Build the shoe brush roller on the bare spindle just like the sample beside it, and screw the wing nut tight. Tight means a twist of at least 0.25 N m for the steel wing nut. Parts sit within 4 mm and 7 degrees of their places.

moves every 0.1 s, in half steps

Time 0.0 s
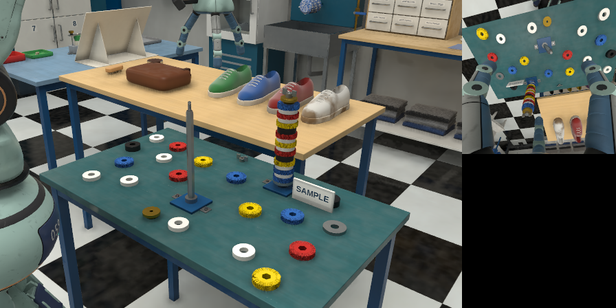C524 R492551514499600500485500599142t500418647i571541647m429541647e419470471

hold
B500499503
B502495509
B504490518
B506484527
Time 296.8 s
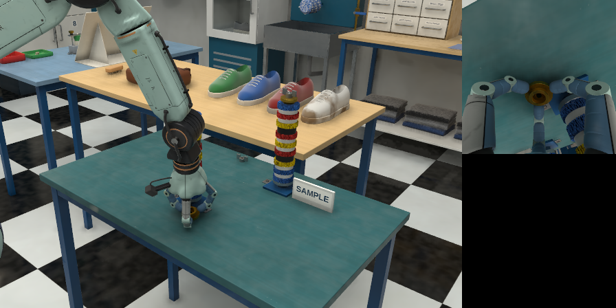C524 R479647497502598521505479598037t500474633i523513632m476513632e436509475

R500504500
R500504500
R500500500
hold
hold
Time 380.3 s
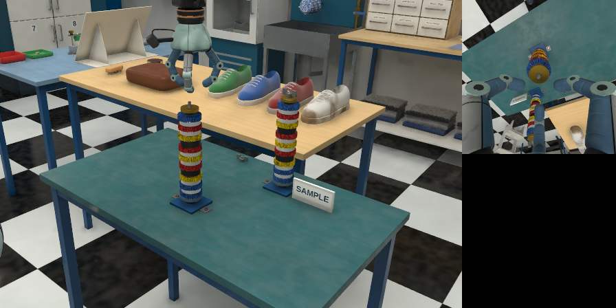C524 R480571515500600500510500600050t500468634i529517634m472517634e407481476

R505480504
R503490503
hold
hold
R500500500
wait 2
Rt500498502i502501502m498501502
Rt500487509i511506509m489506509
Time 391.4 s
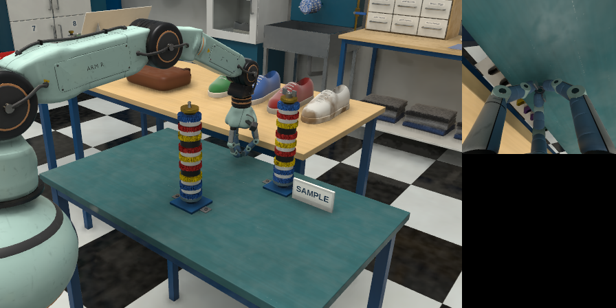C524 R511639577500600500401500515013t500486646i514508646m487507646e459546514

hold
Ri492496496m509498496
hold
hold
R496498494500498500500
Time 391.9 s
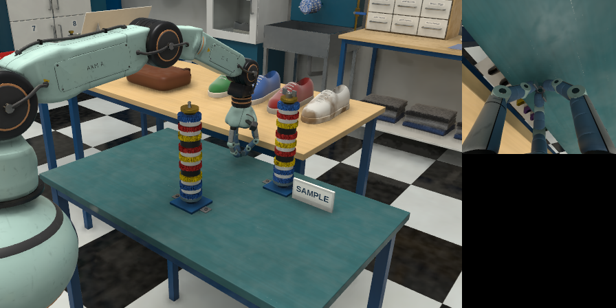C524 R511639577500600500401500515013t500487646i514508646m488507646e459545514

R491492485
R483482473500496500500
R475476461500492500500
R469468450500490500500i490496495m509496495
R463460442500490500500t500506497i489495494m510496494
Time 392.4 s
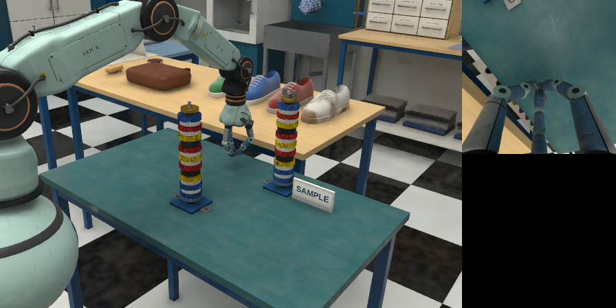C524 R506634569500600500400500509013t500487646i514508646m488507646e457527511

R462452439498488499500t500507497i488495494m511496494
R465446444497488501500t500508497i487494494m512495494
R469438448497486501500
R474432453499486502500
R478426459499486502500i487494493
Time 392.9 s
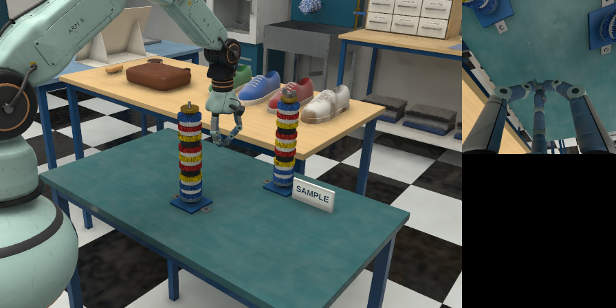C524 R497619554500600501400501497013t500487646i514508646m488508646e450504501

R484424465497486501500
R486422466497486501500
R488420467497486501500
R485418468499486502500
R487418469500486500500
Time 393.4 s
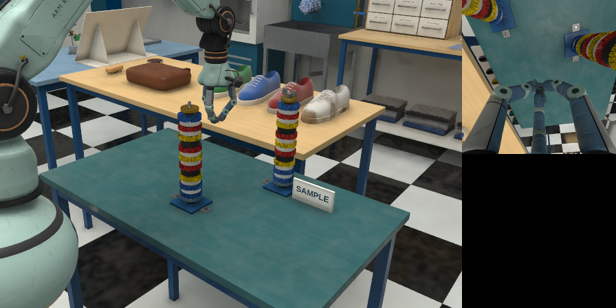C524 R493597544500600500401500484013t500487646i514508646m488508646e442488490

R487420469498486499500
R486420466497486501500
R486424466499486502500
R484430461499486502500
R477442451497484501500
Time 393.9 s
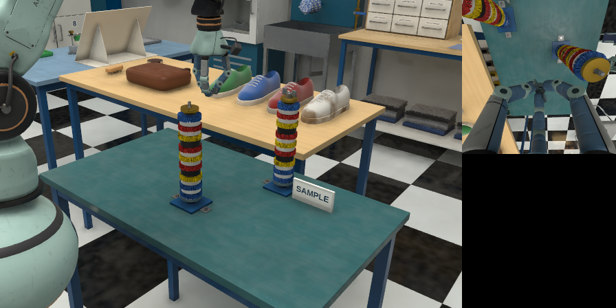C524 R489576535500600501404500471013t500487646i514508646m488508646e433477478

R471458440498484499500
R468480435500486500500
R468498437499488502500
R473508446497492501500
R479512457497494501500
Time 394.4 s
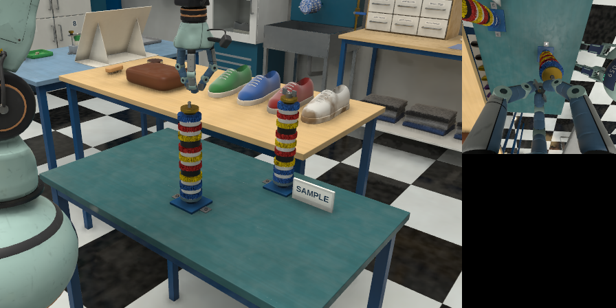C524 R481571520500600501408500460013t500487646i514508646m488508646e423469467

R486510471
R492506484500498500500m513496493
R495502491500498500500
R498502495
hold
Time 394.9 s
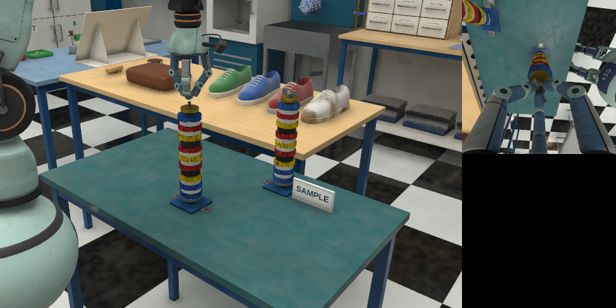C524 R478573514500600500409500457013t500488646i514508646m488508646e420468464

R500500500
hold
hold
R500502500
R502506501
R503510503
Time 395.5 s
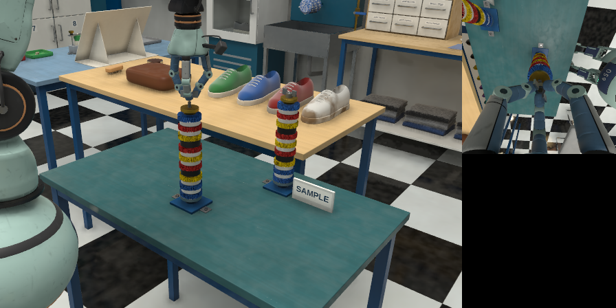C524 R479574514500600500409500457013t500488646i514508646m488508646e421468464

R501512503i487495493m512496494
R500512500
R500510500
R500510500
R500512500
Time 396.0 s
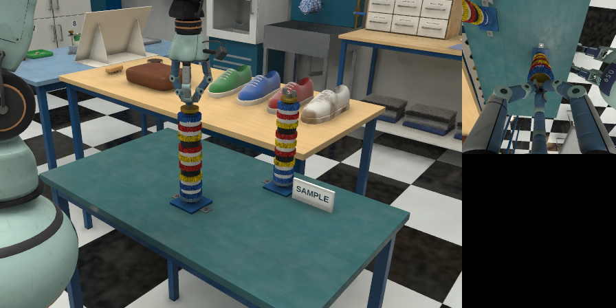C524 R479577514500600500409500458013t500488646i514509646m488508646e422469466

R500512500
R500510500
R500512500
R500500500
hold
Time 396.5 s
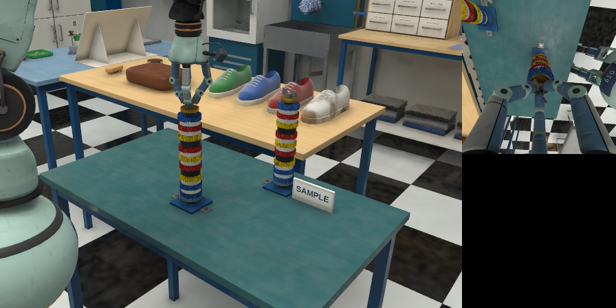C524 R479578514500600500409500458013t500488646i514509646m488508646e422469466

hold
hold
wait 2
R500500500500546500500t501504498i491496496m509497496
R503500499500592500500t500501499i497499499m503499499
R501502498502610501500t500501500i499500500m500499500
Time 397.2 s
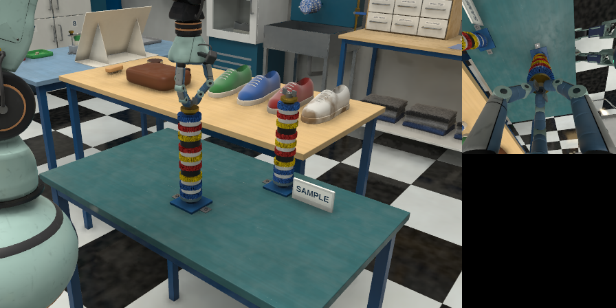C524 R479578514500600500400500500014t500488646i515509646m488509646e422469466

R501502498502612501500t500501500m500499500
R502502496500610500500
R500502496500610500500
R499502497500610500500
R499502497502610501500i497499499
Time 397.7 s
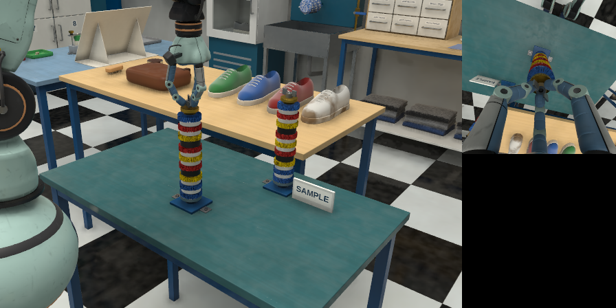C524 R479578513500600500449500586015t500488646i516509646m488509646e422469466

R496502498502610501500t500502499i496499498
R496502498502612501500m502498499
R496502498500612500500i495498498
R497500501500610500500
R497500501502612501500t500502499
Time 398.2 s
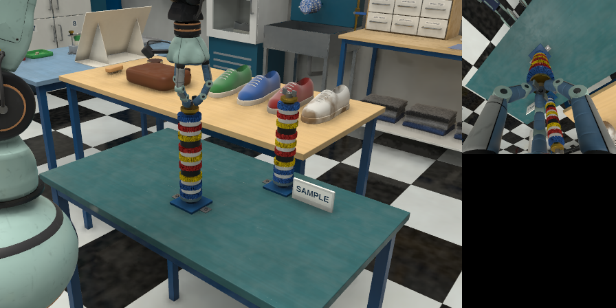C524 R478578513500600500548500588015t500487646i515509646m487509646e422469465

R497502501502612501500t500503499i495498498
R497502503502610501500i494498498m503498499
R498500504502612501500
R498500504500610500500t500503499i494497498
R498502504500610500500m504498498
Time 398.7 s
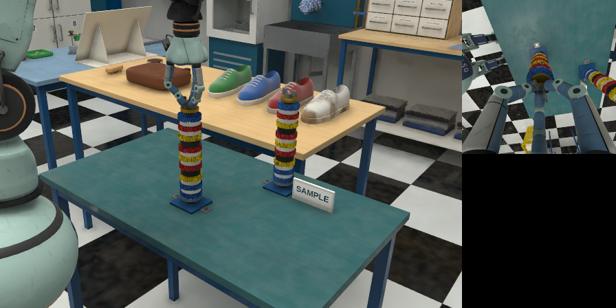C524 R477578513500600500599500513014t500488646i515509646m487508647e422468465

R500502504503610499500t500504498i493497497
R500502504503612499500
R501502503500612500500
R503500503500610500500i493496497
R503500503502610501500m505498498
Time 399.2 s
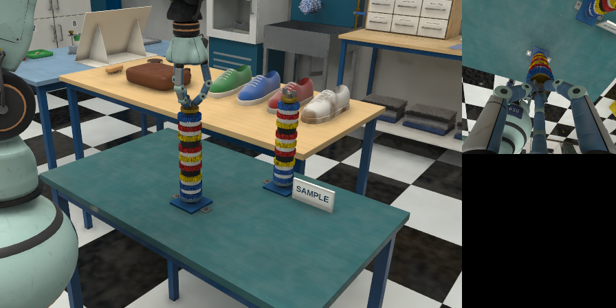C524 R477578514500600500554500416014t500488646i514510646m487509646e422469466

R503502503502612501500
R504502502500612500500t500504498
R504500502500610500500i492496496
R504500502501612498500t500505498m505497497
R503502499501604498500i492495496m506497497
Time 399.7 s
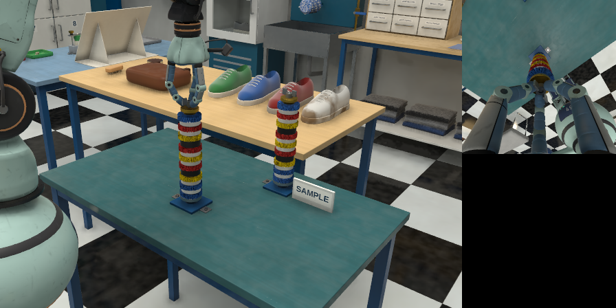C524 R478578514500600500464500407014t500488646i514510646m487509646e422469466

R503500499502564501500
R502500501500524500500
R500502500500504500500
R500500500i491495495
Rm506496497
Rt500499498i496498496m501499497
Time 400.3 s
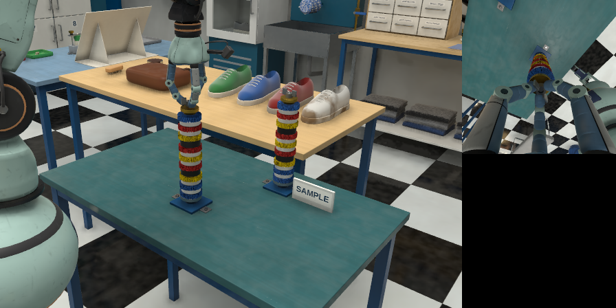C524 R478578514500600500439500421014t500488646i514509646m488509646e422469466

Rt500486499i505502497m492504498
R501500498500498500500t500483499i508503498m490505499
Rt500485500i509504499m489505500
R499500497500490500500t500495501i506503502m494503502
R499500497500454500500i503502503m497501502
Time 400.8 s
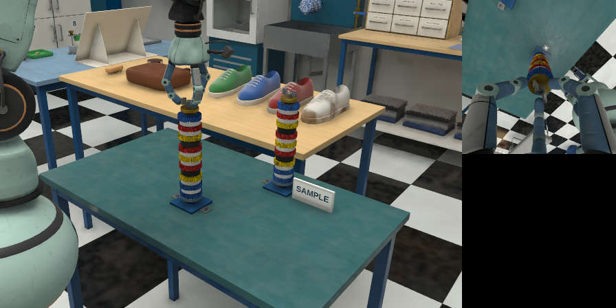C524 R478578514500600500442500419039t500471645i523513644m477514645e422469466

R499500497498414499500
R500500500498394499500t500501501
R500500500500392500500
R500500500500388500500
R501500498498388499500
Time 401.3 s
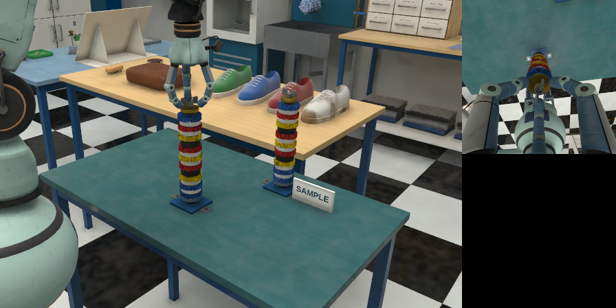C524 R478578514500600500530500405040t500472647i524514646m475514647e422469466

R500500500498388499500
R500500500500388500500
R500498500500388500500
R500498500498388499500
R500500500498386499500
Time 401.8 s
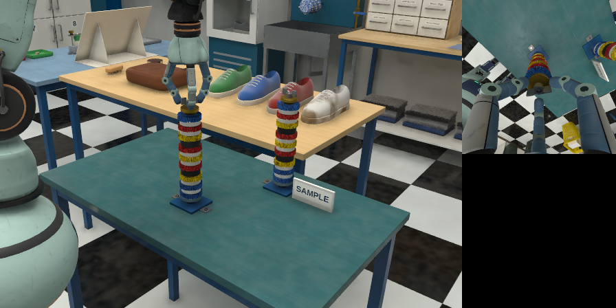C524 R478578514500600500598500478040t500472647i524514646m475514647e422469465

R500500500498388499500
R500500500497388501500
R500500500497388501500
R502500501500390500500
R502500501500388500500
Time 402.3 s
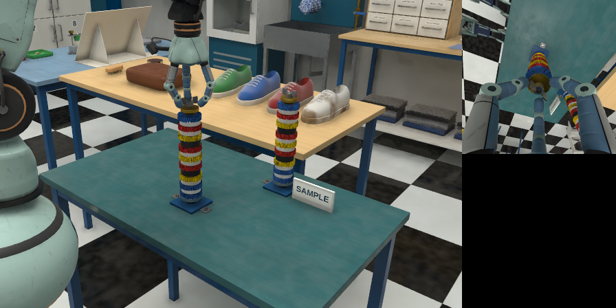C524 R478578514500600500567500574040t500472647i524514646m475514647e422469466

R500500500498388499500
R500500500498388499500
R500498500498390499500
R500498500498388499500
R500500500500388500500
